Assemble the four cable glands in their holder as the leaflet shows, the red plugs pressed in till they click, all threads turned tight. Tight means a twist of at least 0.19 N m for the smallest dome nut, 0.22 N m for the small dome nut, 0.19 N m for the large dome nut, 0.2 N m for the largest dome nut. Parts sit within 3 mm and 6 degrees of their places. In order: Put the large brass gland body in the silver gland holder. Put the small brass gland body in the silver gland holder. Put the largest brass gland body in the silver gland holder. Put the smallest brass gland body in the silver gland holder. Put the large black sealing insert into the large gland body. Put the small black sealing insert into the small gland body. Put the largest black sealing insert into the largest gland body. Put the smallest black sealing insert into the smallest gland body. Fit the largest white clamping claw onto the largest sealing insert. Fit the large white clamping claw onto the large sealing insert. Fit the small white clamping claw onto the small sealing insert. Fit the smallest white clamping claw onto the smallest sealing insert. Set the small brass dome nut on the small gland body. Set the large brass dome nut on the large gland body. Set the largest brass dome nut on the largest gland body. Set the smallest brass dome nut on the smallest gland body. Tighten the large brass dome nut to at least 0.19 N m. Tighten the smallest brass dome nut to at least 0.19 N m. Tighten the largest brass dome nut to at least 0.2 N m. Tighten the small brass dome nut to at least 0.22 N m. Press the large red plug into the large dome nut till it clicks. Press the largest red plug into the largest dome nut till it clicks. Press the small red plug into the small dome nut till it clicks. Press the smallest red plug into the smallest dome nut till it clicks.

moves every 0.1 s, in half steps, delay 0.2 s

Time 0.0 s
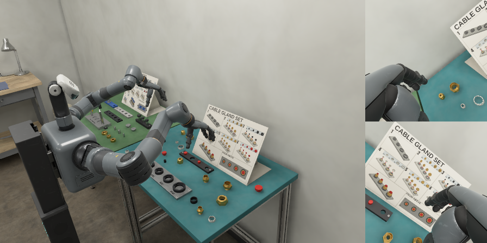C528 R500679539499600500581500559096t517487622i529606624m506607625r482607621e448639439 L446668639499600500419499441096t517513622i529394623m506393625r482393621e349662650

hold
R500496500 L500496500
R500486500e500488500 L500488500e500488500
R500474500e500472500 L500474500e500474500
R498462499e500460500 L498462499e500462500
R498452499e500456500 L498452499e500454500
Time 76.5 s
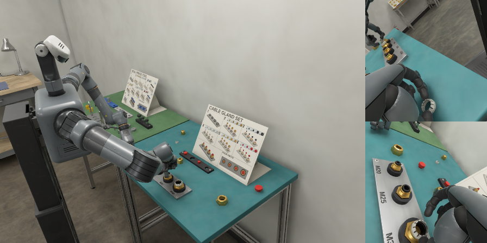C528 R460728552497600500518501598020t517521608i526571609m506544574r487540566e453643447 L392742631499600500457500590009t517473608i525438608m506456571r487460563e342619653

R526468459501502498500 L537454456500496500500
R529476456 L549460443500496500500i500502499
R529478454500502500500 L558464435500496500500t500497499
R529482456500504500500 L561470432498496499500
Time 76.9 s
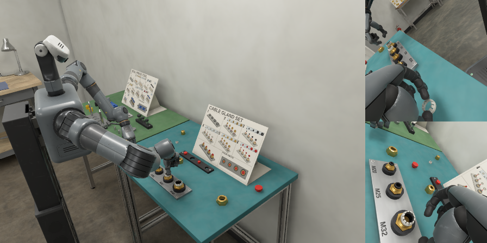C528 R464720544498600500519501598020t517521608i526571609m506544575r487540566e452634440 L398733625500600501454499589009t517472608i525438609m506456570r487459562e339615653

R529484454 L559474429498496499500
R529486454500502500500e490454483 L559478429500494500500
R530488452e488458482 L561482430
R532490451500502500500e484466483 L562486428500496500500
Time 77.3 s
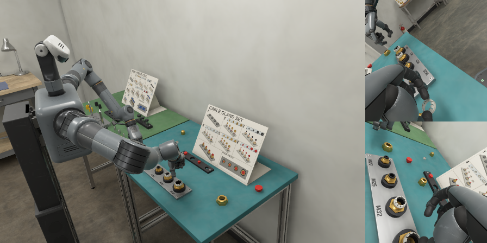C528 R471716534498600500521500598020t517521608i526571609m506544575r487540566e449625434 L411727610500600500451499587009t517472608i525438609m506456570r487459562e347613653

R531492450e484468483 L562488428498496499500
R530494452499502498500e487470488 L562488426498496499500
R530496452499504498500 L562492428501494498500
R532496453 L562496428501494498500
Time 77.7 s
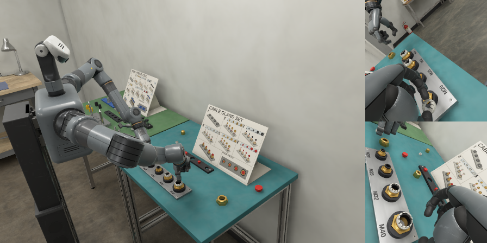C528 R478714523498600500522500597020t517521608i526571609m506544575r487540566e446617431 L425724594499600500448499586009t517472608i525438609m506456570r487459562e362613651

R530500452500502500500 L561498430500496500500
R531502450500502500500 L556500435500496500500
R530504452500502500500 L549504443499496498500
R526506459 L538504454499496498500
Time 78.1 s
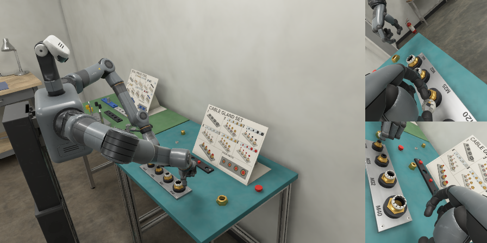C528 R484714513500600501524500597020t517521608i526571609m506544575r487540566e443612429 L438723579499600501445499584009t517472608i525438609m506456570r487459562e380613645

R519506470500502500500 L525504470
R509502484 L512502487
L503500497500498500500
hold
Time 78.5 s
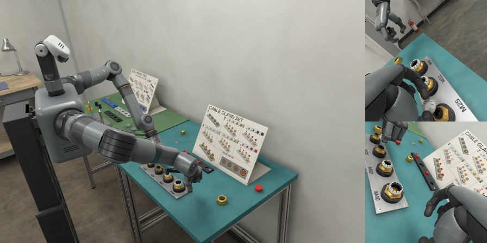C528 R490715505500600501526499597020t517521608i526571609m506544575r487540566e442610428 L446724570500600500444499583009t517472608i525438609m506456570r487459562e391615639

L498500499
hold
hold
L501514502499500498500
R500500500 L503528503497500495500
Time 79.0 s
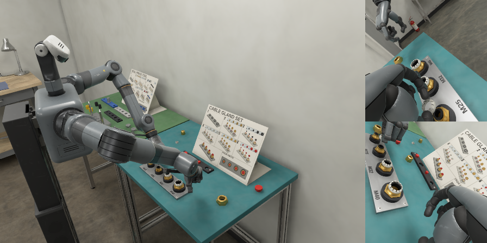C528 R490715505500600501526499597020t517521608i526571609m506544575r487540566e441610428 L446724570499600500443499582009t517472608i525438609m506456570r487459562e391615638

L503530503497500495500
L501526504499500496500
L499520502
L500514500
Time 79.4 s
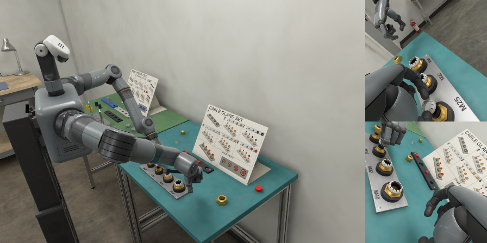C528 R490715505500600501526499597020t517521608i526571609m506544575r487540566e441610428 L446729570502600499443502582009t517472608i525438609m506456570r487459562e389622640

L501510498
L500508500
hold
hold
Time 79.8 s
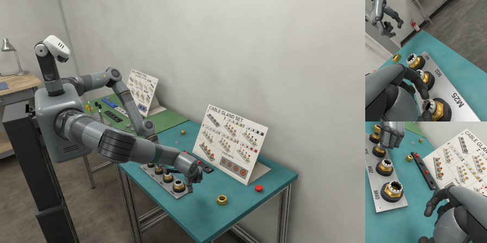C528 R490715505500600501526499597020t517521608i526571609m506544575r487540566e442610428 L446732570503600499443502582009t517472608i525438609m506456570r487459562e389626640

hold
Rt500500501i500501502m500500501
Rt500495508i501508510m500501512
Rt500483514i502521515m500514533
Rt500472513i502527511m500544545
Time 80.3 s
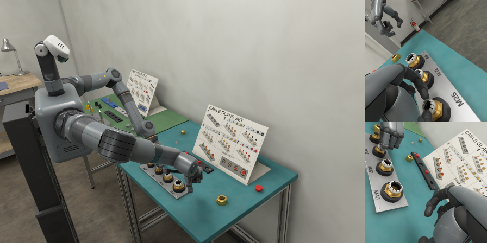C528 R490715505500600501526499597021t517521608i526572610m506544575r487540566e441610428 L446733570503600499443502582009t517472608i525438609m506456570r487459562e389626640

Rt500475506i502520504m500557534
Rt500485500i501509500m500542514
Rt500493498i501505499m500523501
Rm500510499
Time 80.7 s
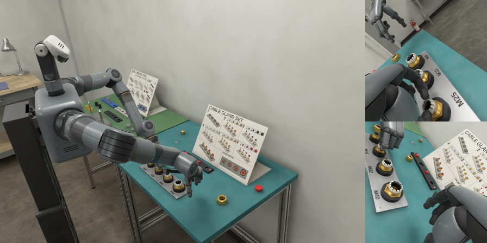C528 R490715505500600501526499597082t517494624i529601625m506583624r487540566e441610428 L446733570503600499443502582009t517472608i525438609m506456570r487459562e389626640

hold
Rt500509502i499493501m500495500 Lt501498499
R500500500t500515502i499489501m500488500 Lt500499500i500501500
Rt500517501i499488500m500488500 L500500500500502500500t500501500i500499500
